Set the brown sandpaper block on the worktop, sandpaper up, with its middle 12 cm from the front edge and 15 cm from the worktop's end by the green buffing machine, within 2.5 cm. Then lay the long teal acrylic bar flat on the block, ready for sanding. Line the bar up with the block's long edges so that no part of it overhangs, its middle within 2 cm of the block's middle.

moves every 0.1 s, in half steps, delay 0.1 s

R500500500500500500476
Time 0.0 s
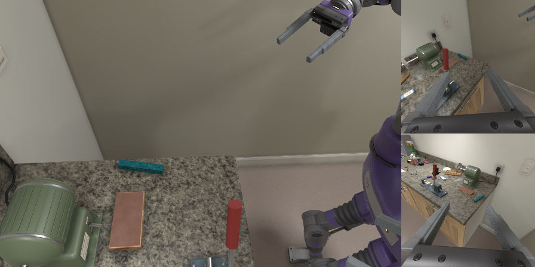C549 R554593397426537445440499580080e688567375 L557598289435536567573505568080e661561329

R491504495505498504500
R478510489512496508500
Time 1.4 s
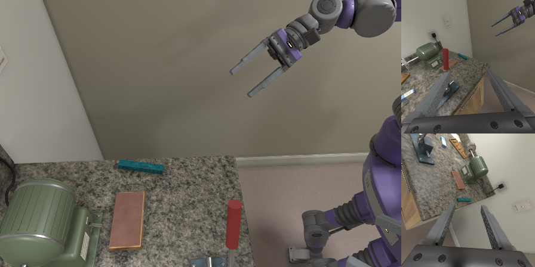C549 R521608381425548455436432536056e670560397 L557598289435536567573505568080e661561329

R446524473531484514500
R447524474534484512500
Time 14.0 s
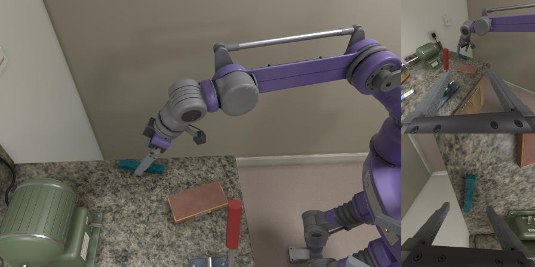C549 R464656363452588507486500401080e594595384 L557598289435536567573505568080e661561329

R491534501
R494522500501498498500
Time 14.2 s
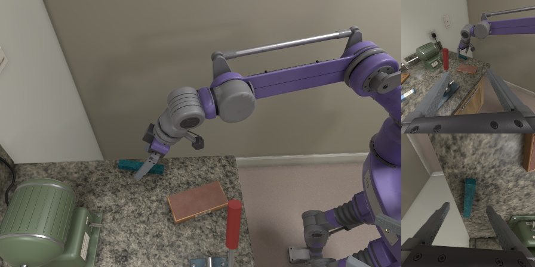C549 R462660363452588507486500401080e593596384 L557598289435536567573505568080e661561329

R498516499
R498508499500500500500
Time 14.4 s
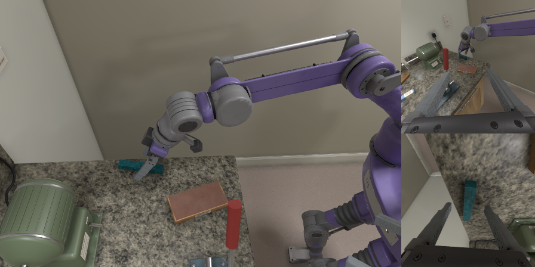C549 R462662363453588506486500401058e592597384 L557598289435536567573505568080e661561329

hold
hold
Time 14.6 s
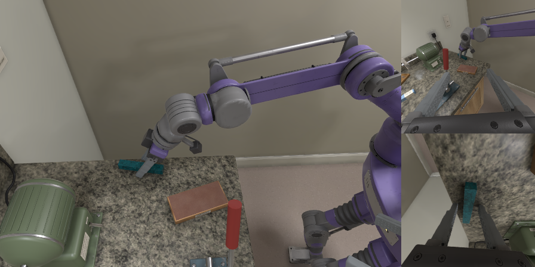C549 R462663363453588506486500401044e592598384 L557598289435536567573505568080e661561329

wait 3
R500500500500500500460
R500500500500500500460
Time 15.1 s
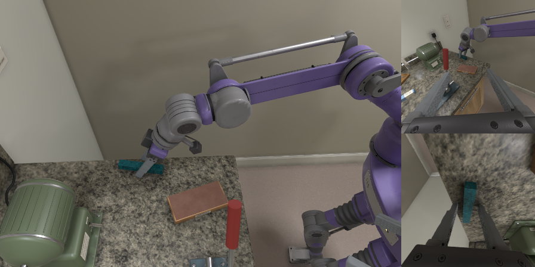C549 R462663363453588506486500401044e592598384 L557598289435536567573505568080e661561329

R500500500500500500460
R500500500500500500463
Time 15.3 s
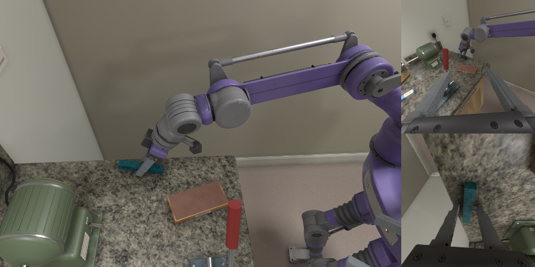C549 R462663363453588506486500401019e592598384 L557598289435536567573505568080e661561329

hold
hold
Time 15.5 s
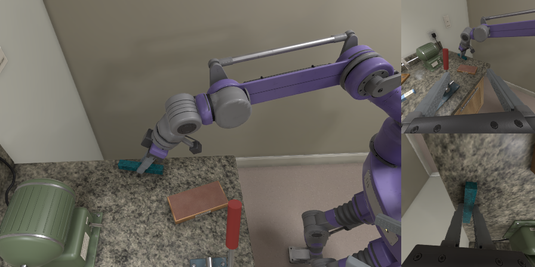C549 R462663363453588506486500401019e592598384 L557598289435536567573505568080e661561329

R500490500500498500500
R502474501500496500500
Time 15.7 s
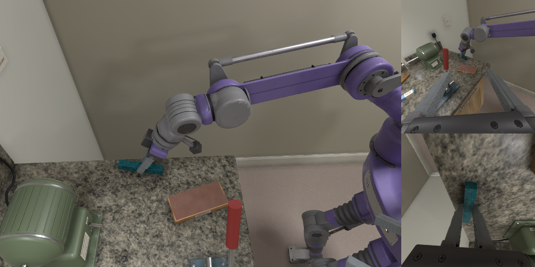C549 R462662363453588506487500401018e592597384 L557598289435536567573505568080e661561329

R516456490500490500500
R542440473500480500500
